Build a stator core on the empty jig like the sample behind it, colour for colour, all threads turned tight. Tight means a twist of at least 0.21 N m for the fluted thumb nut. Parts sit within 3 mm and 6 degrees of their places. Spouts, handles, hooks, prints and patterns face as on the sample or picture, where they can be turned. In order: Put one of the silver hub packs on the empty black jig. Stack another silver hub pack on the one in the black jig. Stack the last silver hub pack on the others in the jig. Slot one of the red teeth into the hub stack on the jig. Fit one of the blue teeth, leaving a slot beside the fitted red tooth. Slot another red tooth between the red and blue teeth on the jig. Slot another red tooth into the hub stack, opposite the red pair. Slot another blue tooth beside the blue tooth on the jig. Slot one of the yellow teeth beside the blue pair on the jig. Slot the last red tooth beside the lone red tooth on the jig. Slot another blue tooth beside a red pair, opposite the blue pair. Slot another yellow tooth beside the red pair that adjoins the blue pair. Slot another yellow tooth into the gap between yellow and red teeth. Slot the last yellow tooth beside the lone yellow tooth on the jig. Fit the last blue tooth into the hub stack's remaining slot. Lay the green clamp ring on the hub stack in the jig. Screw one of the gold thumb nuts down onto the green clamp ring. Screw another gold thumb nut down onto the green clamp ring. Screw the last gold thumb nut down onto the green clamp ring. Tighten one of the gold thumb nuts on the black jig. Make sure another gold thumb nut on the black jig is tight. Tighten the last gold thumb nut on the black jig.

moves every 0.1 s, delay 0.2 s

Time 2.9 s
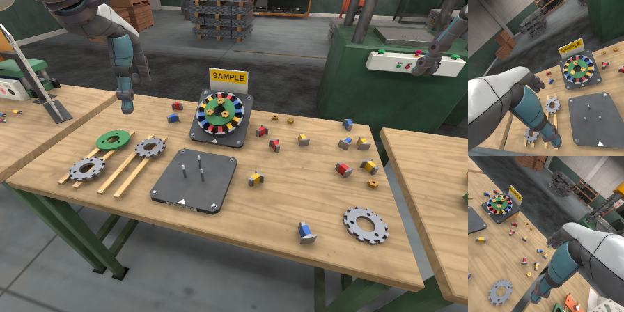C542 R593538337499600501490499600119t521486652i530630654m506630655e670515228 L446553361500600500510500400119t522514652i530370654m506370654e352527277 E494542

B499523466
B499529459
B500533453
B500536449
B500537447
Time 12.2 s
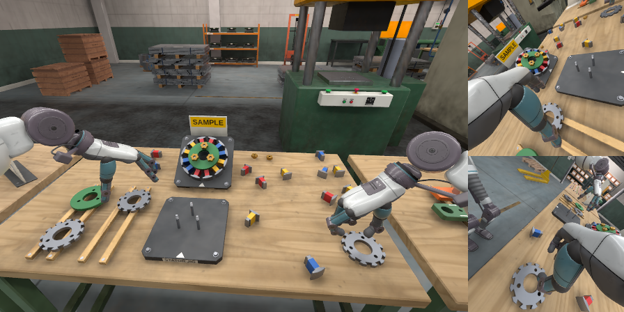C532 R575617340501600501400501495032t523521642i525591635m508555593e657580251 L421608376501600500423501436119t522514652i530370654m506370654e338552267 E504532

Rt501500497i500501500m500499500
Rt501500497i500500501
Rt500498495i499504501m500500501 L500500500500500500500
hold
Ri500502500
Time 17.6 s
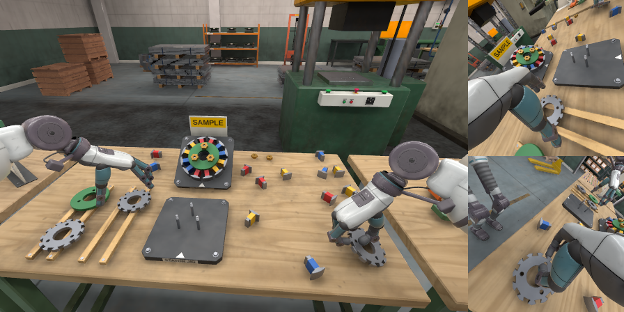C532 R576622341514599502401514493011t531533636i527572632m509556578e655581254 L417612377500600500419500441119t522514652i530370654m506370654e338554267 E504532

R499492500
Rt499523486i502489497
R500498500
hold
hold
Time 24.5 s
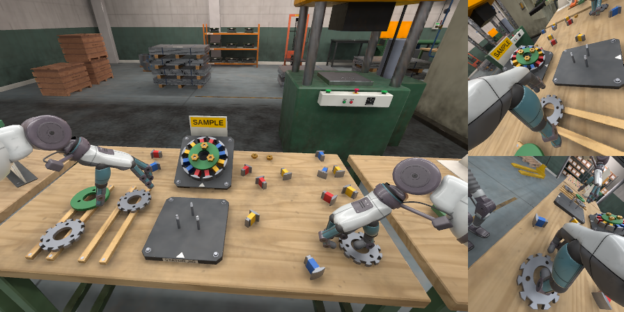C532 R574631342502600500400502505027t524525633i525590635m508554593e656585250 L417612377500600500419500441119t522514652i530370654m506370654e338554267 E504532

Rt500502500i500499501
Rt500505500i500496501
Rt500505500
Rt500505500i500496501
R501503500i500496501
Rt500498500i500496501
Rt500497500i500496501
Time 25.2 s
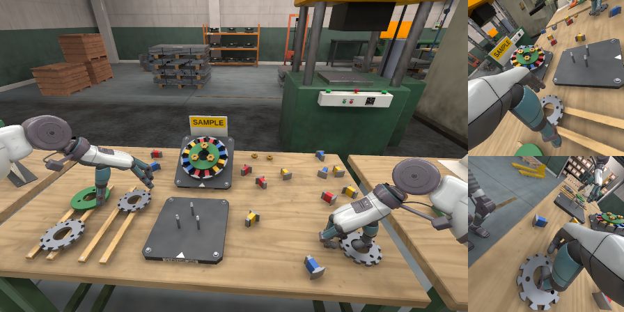C532 R574631342502600500400502505020t524530633i525587634m508554593e656585250 L417612377500600500419500441119t522514652i530370654m506370654e338554267 E504532

Rt500497500i500496501
Ri500496501
Ri500496501
Ri501496501
Ri501496501
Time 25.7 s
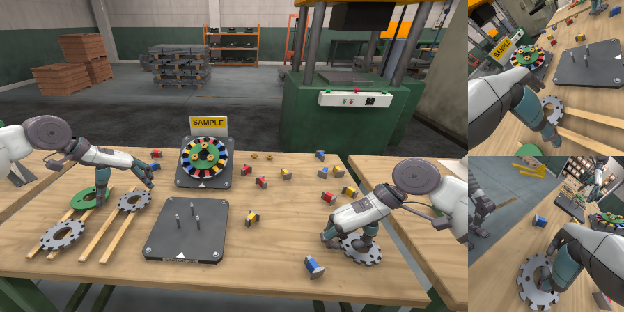C532 R574631342501600500400501505018t524528633i526580635m508554593e656585250 L417612377500600500419500441119t522514652i530370654m506370654e338554267 E504532

Rt500504499i500497499m500500499
Rt501513496i501491495m500500496
Rt502520493i503484491
Rt502520492i504482490m500500496
Rt502521491i504478489m500500496
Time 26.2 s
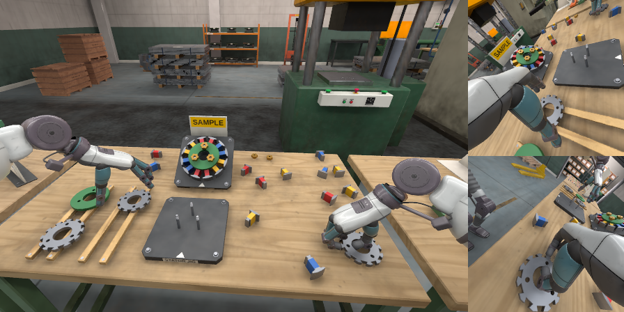C532 R574631342502600500400502505014t524530633i526577634m509555592e656585249 L417612377500600500419500441119t522514652i530370654m506370654e338554267 E504532

Rm500500496
R500503500500500500500m500500496
R500503500m500500496
hold
Rm500500496
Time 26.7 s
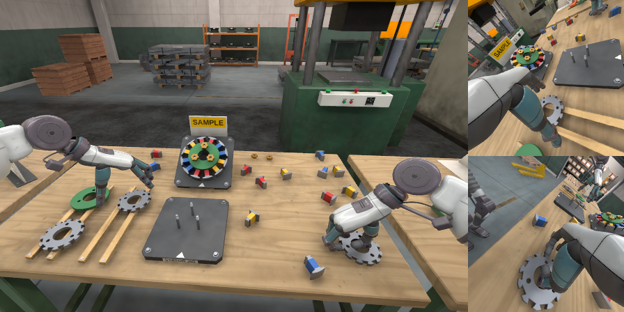C532 R574631343502600500400502505012t525533634i531578635m509555585e656585249 L417612377500600500419500441119t522514652i530370654m506370654e338554267 E504532

hold
hold
Rm500501498
hold
hold
R500500500500500498500
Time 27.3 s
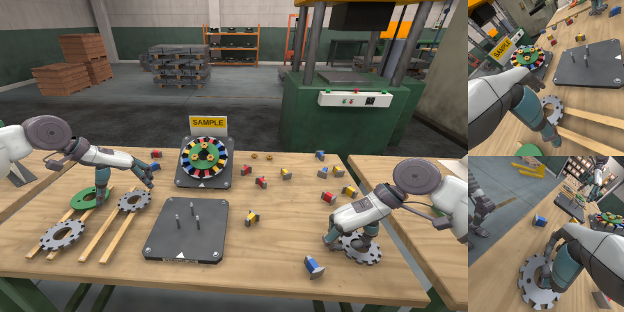C532 R574631343502600500400501505013t525533634i531578635m509555579e656585249 L417612377500600500419500441119t522514652i530370654m506370654e338554267 E504532

R500496500500500496500
R499491500500500495500
R499487500500500494500e500491508
R499485500499500494500t503520489
R500485500499500494500
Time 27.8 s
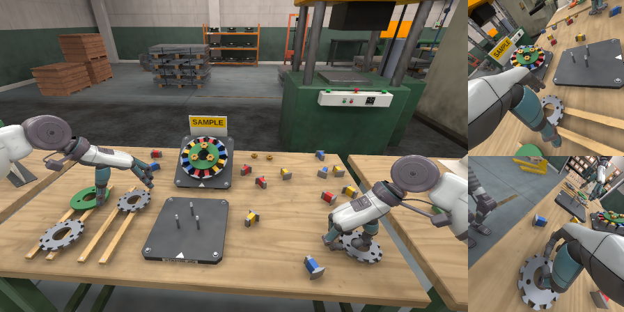C532 R574629342506600500400506505013t524533635i531577636m509556578e656584250 L417612377500600500419500441119t522514652i530370654m506370654e338554267 E504532

R499485500500500494500
R499485500500500493500
R499487500500500494500
R499489500500500495500
R499493500t504521488
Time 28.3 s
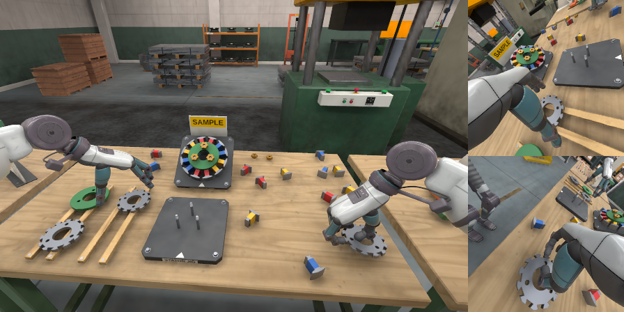C532 R574622342517599500402517505013t524533635i531577636m509556578e655581255 L417612377500600500419500441119t522514652i530370654m506370654e338554267 E504532

hold
hold
hold
R495498500
R490498501
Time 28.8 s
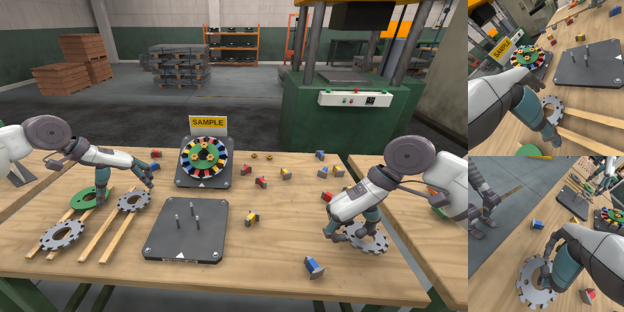C532 R574620342520598500402520505013t525533636i531577636m509556578e654580257 L417612377500600500419500441119t522514652i530370654m506370654e338554267 E504532

R484497501500499499500
R481496502500498499500
R474495502500497500500
R467495503501497500500
R463494504501497500500t504521488e483505524
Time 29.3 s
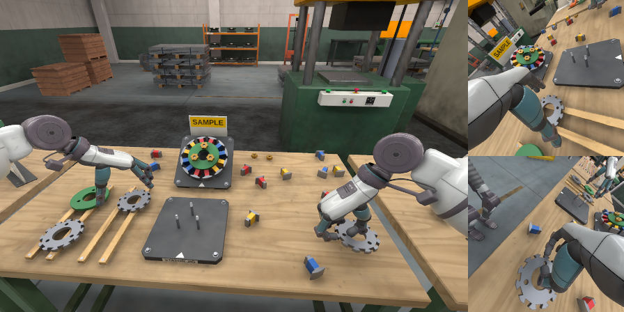C532 R568619343520598500402520503013t525533636i531577636m509556578e652582260 L417612377500600500419500441119t522514652i530370654m506370654e338554267 E504532

R461493504501497500500e482504525
R460493504501497500500e480505526
R460495504501497500500e479507526
R461493504501496500500e478505526
R461492504501496501500e478504525
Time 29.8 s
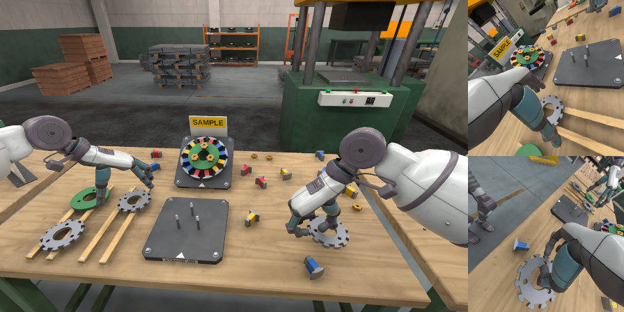C532 R549617345519598503402519498013t527532636i531577636m509556578e643585272 L417612377500600500419500441119t522514652i530370654m506370654e338554267 E504532

R460493504501497501500
R461494504501497500500t504522487i499479488
R461494504501497500500
R461493504501497500500
R460493504501497501500
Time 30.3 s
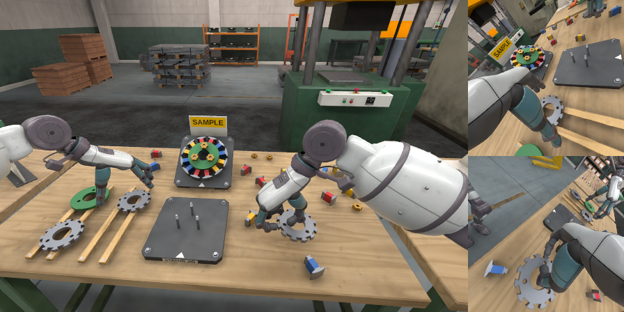C532 R529614347518598505402518492013t528532636i532576636m509556578e631587285 L417612377500600500419500441119t522514652i530370654m506370654e338554267 E504532

R460493504501496501500
R461494503501496500500e472499522
R461494504501496500500e471497522
R461494504501497500500e470497521
R460495504500497500500e469499520
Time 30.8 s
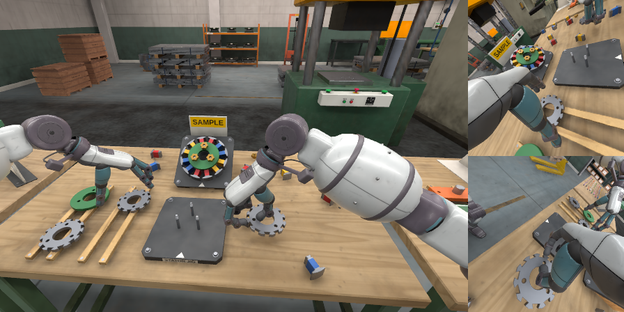C532 R509611350516598507402517486013t528532636i533576636m509556578e617589297 L417612377500600500419500441119t522514652i530370654m506370654e338554267 E504532

R460495503501496500500e468499519
R460496504501496500500e468498518
R461496504501496500500e467496517
R461497504500496500500e467497515
R460498503501495500500e466497514
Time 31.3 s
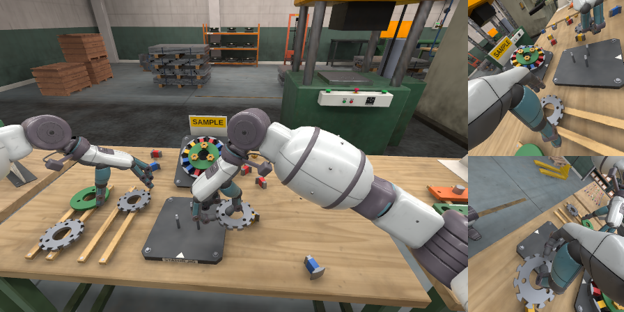C532 R488610352515598509403517480013t528532636i533576636m509556578e600588307 L417612377500600500419500441119t522514652i530370654m506370654e338554267 E504532

R460499503501495500500e466498513
R461499504501495500500e465496513
R463499504500495500500e467496511
R468499503500496500500e471496509
R475499502501497500500e477497506
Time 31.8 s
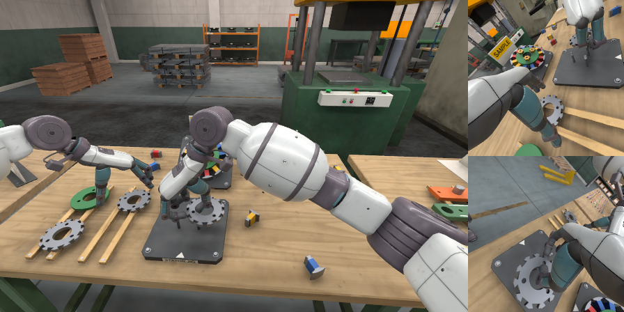C532 R468610354514599510405516472013t528532636i533576636m509556578e583587315 L417612377500600500419500441119t522514652i530370654m506370654e338554267 E504532

R483499501501498500500e484497504
R490499501
R495499500
hold
hold
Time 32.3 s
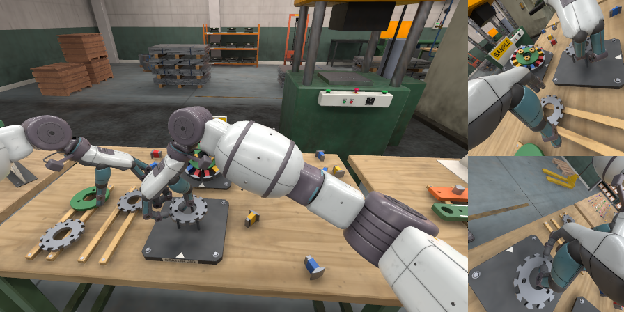C532 R458610355513599511406516469013t528532636i533576636m509556578e572586318 L417612377500600500419500441119t522514652i530370654m506370654e338554267 E504532

hold
Rt503523487i497479489
hold
hold
R500500500499498497500t502523486i493480488
R500502500498496496500
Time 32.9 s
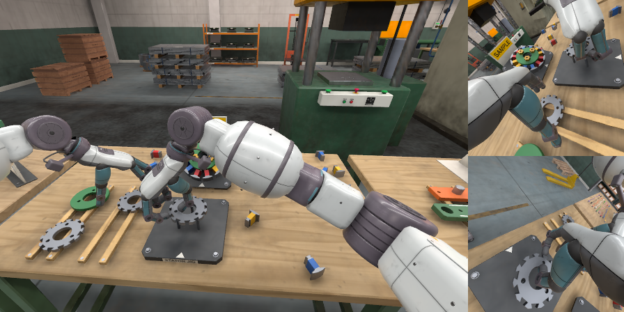C532 R458610355513599511406516469012t530532636i538574636m509556578e571586318 L417612377500600500419500441119t522514652i530370654m506370654e338554267 E504532

R499504501498495495500
R498505500498495496500i501482491
R499505500499497497500
R500505500
R500505500t497521488
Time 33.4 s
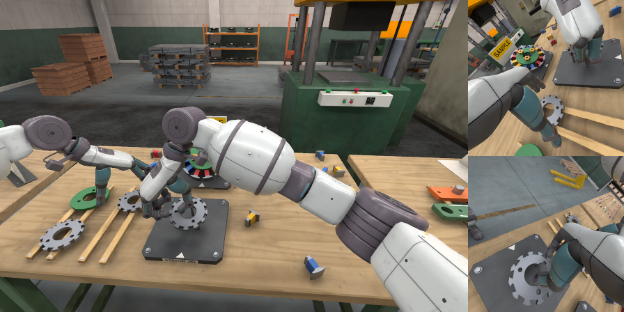C532 R458612356517598509410520462012t534533635i526576636m509556578e568584319 L417612377500600500419500441119t522514652i530370654m506370654e338554267 E504532

R500505500
hold
R500505501t496520488i504481489
hold
hold
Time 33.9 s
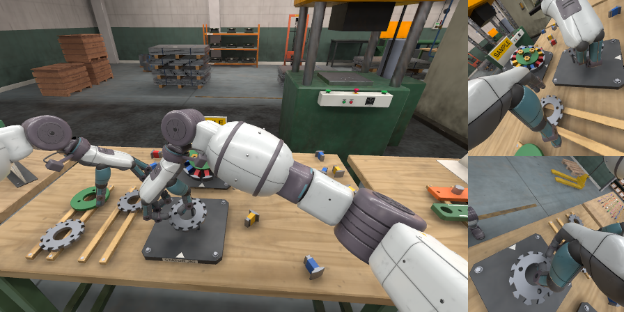C532 R458613356518598509410520462011t534534634i526576637m509556578e567584319 L417612377500600500419500441119t522514652i530370654m506370654e338555267 E504532

hold
Rt495520489
hold
hold
R499497501t494520488
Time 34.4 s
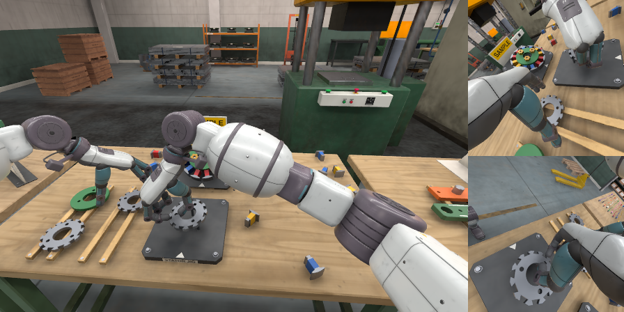C532 R458614356518598509410521462011t534534634i526576637m509556578e567585319 L417612377500600500419500441119t522514652i530370654m506370654e338555267 E504532

R499494501
R499492501
R499491501
R499492502
Rt494520488i504480488
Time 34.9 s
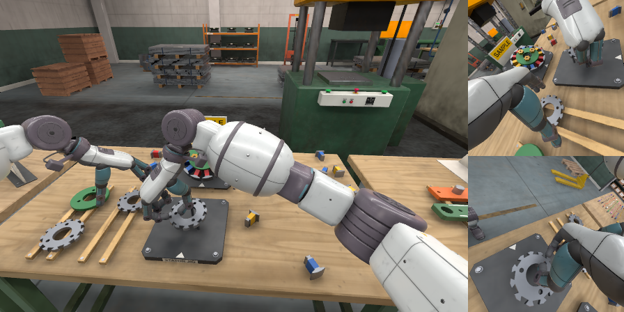C532 R458613355518598509410520462011t533534635i526576637m509556578e567584319 L417612377500600500419500441119t522514652i530370654m506370654e338554267 E504532

hold
hold
hold
hold
hold
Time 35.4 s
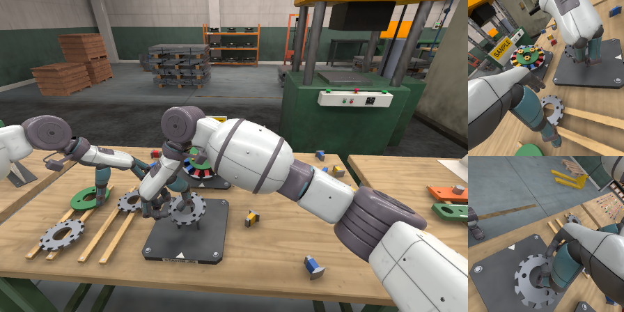C532 R458612356518598509410520462012t527534635i526577637m509556578e567584319 L417612377500600500419500441119t522514652i530370654m506370654e338554267 E504532

R500499499499498500500
R501498499498496500500
R501498499497495501500
R501497499496494501500
R501498498496494501500
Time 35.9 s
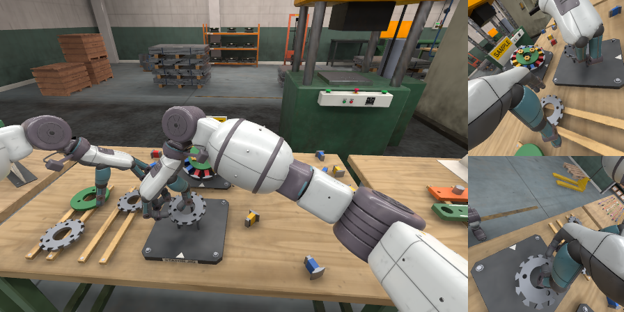C532 R458611356517598508411519458012t526534635i526577637m509556578e567584319 L417612377500600500419500441119t522514652i530370654m506370654e338554267 E504532

R501498499496493500500
R501498498496493500500
R500497499496494500500
R501498499496494500500
R501498499496494501500
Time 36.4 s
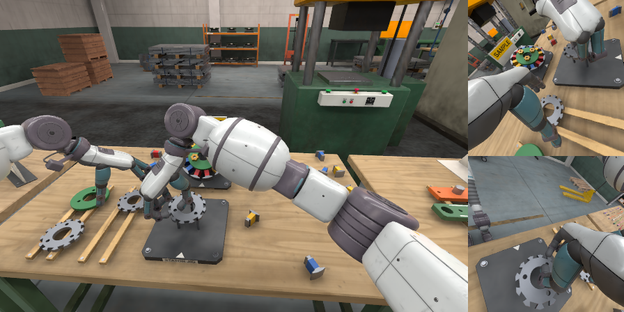C532 R459611355514599502416513447012t526534635i526577637m509556578e564584319 L417612377500600500419500441119t522514652i530370654m506370654e338554267 E504532

R501498499497494500500
R500498499497495500500
hold
hold
hold
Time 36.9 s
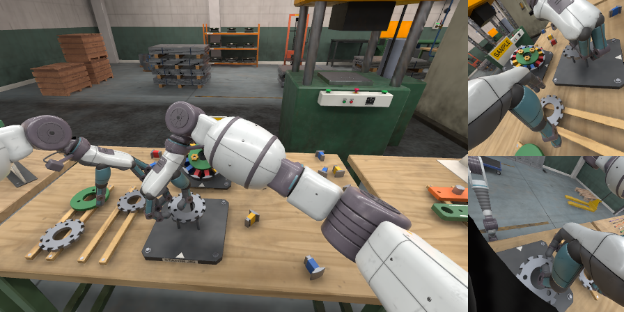C532 R459611354513599497422509438012t525534635i526577637m509556578e561584320 L417612377500600500419500441119t522514652i530370654m506370654e338554267 E504532

Rt499520487i504478487
hold
hold
hold
Re504493502
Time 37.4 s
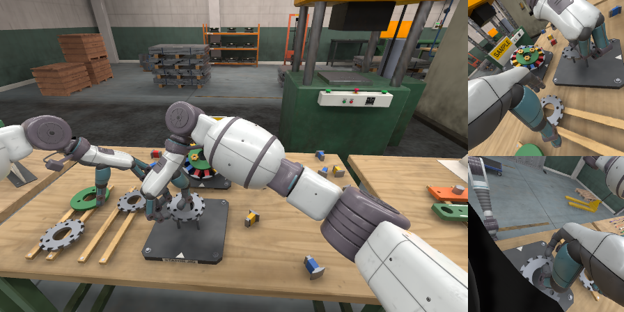C532 R459610354513599497422509438011t523534635i529577637m509556578e561584320 L417612377500600500419500441119t522514652i530370654m506370654e338554267 E504532

R500499499500501499500e505489503
R501499500499502498500e505488503
R500500500499502498500t503519488i501479487e503490503
R500500500498502498500e501493502
R500499500498502498500
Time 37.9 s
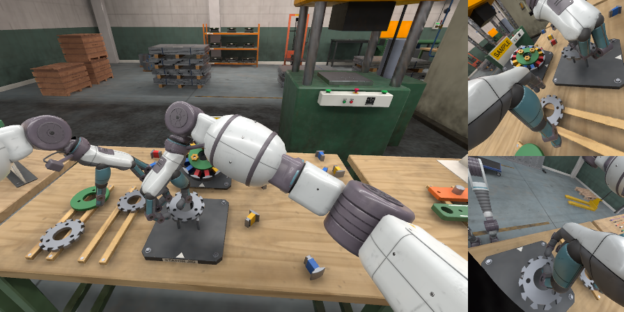C532 R459611354515599496421509439011t522535635i530577637m509556578e562581321 L417612377500600500419500441119t522514652i530370654m506370654e338554267 E504532

R500499500498502498500
R500500499499502498500
R500499499499502498500
R500499500499502498500
R500499500498502499500
